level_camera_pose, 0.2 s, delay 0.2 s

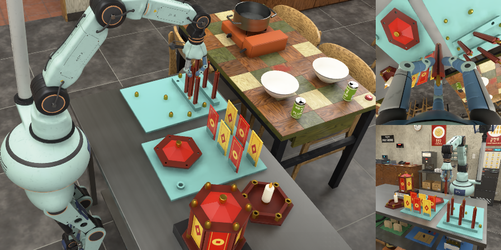R 104 1063 1427, 0 100 0, 56 0 83, 18, tips 0 -16 146, 14 8 146, -16 9 146. Base. Camera 2186, 5 69 72, 100 -8 0
R526766607500600500556500583018t500500500i500500500m500500500 B500500500

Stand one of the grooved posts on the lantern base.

R541762587501600500557500582003t500510496i486494493m513493493
